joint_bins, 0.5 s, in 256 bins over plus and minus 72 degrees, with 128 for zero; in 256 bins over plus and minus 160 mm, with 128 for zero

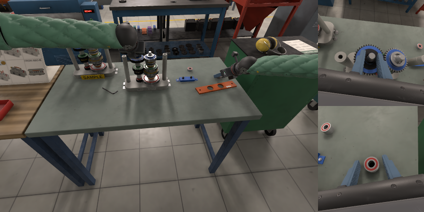R joints 98 62 -122 94 -108 21 26, 911 -466 20, 67 24 -71, 34 -94 0, 52. L joints 101 33 -106 107 -129 62 78, 884 32 196, 70 -12 -71, -17 -99 0, 26. Torso joints 636. Base. Head -6 45. Camera 145 -11 576, 69 -7 -72, -10 -100 0

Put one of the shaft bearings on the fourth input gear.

128 128 128 128 129 128 127 18 128 128 128 128 128 128 128 0 128 128 128 128 128 128
